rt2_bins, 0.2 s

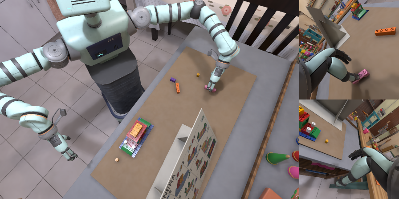R 519 -352 150, 0 0 -100, 100 0 0, 76, tips 12 -5 104, 17 84 105, 3 84 105. L 563 400 76, 0 -1 -100, -59 81 -1, 45, tips 13 -10 105, 18 -68 105, 3 -68 105. Base. Camera 802 -76 819, -41 17 -90, 50 86 -6

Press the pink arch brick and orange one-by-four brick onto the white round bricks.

0 128 128 128 128 128 128 13 128 128 128 128 128 128 128 128 128 128 139 115 128 128 119 113 128 128 128 128 128 128 128 128 128 128 128 128
